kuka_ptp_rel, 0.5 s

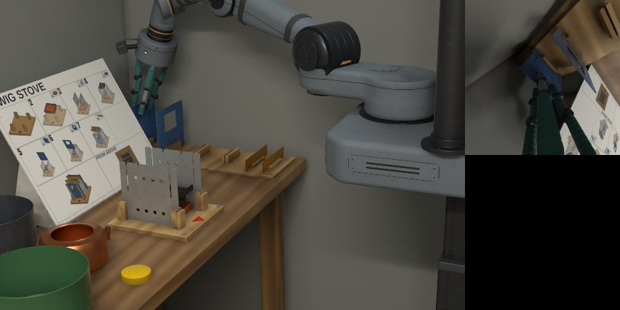R joints 9 15 65 40 -11 62 48, 789 -252 121, 37 -7 -93, -93 1 -37, 31. Torso joints 826. Base. Camera -261 1404 638, 41 -85 -32, -91 -42 -3

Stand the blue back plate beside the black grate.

PTP_REL {A1 0.16, A2 -0.23, A3 0.20, A4 -0.35, A5 -0.12, A6 0.21, A7 0.04}
GRIP(0.0)
